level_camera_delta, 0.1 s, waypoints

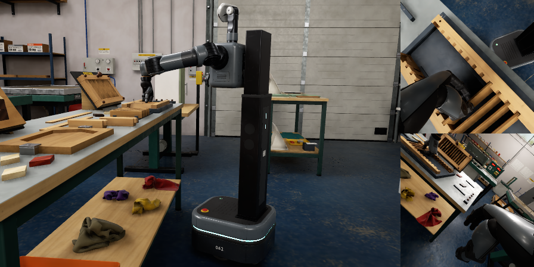R 97 57 2583, -1 100 0, -100 -1 -3, 52, tips 17 12 124, 27 81 125, 6 81 125, -16 81 121. L -321 155 2039, -9 71 -70, -13 -71 -69, 0, tips 17 -37 123, 24 -55 124, 6 -53 124, -14 -43 57. Base. Camera 1051, 0 17 99, 100 -2 0

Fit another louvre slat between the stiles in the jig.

R500500499500502499501t500499500i500501500m500501500r500500500 L500505495500500500499t503477491i499512495m500512493r500501500 B500500500
